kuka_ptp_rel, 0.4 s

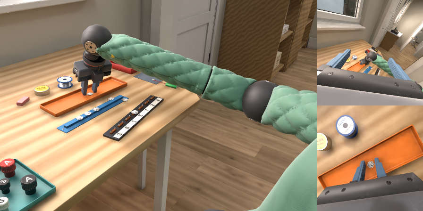R joints 71 11 -65 74 -129 87 39, 971 94 20, 36 10 -93, 27 -96 0, 27. L joints 63 58 -31 134 52 -65 -131, 704 236 404, 89 -41 -22, -39 -91 13, 110. Torso joints 523. Camera 16 237 481, 81 -34 -48, -36 -93 5

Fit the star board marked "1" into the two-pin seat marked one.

R: PTP_REL {A1 -0.46, A2 4.07, A3 0.77, A4 7.12, A5 0.10, A6 -0.12, A7 0.16}
L: PTP_REL {A1 0.08, A2 -0.05, A3 -0.03, A4 0.02, A5 -0.01, A6 -0.10, A7 0.02}
